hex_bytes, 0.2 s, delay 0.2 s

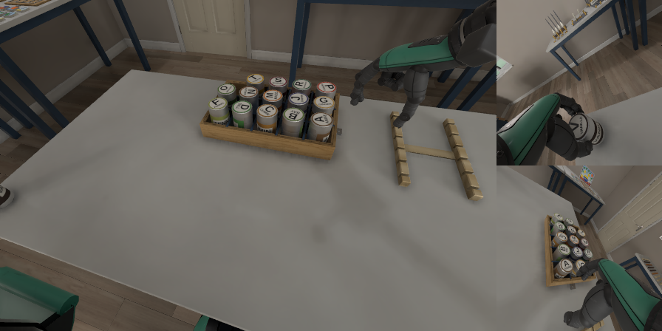R 228 268 330, 0 100 2, -59 -2 81, 71, tips 15 4 125, 24 90 126, 7 90 126, -10 40 66, -21 39 60. L -597 358 242, -1 100 1, 100 1 -3, 47, tips 15 -13 125, 24 -74 126, 6 -75 125, -10 -40 66, -21 -39 59. Base. Head 17 43. Camera 1244, -4 79 61, 100 5 0

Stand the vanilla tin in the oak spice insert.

80080080080080080042280080080080080080080080080080080080080080080080980B764800800800B3580B77F7E67F58317EF80083F7EC8007FC7D68057FB7EC800800800800800
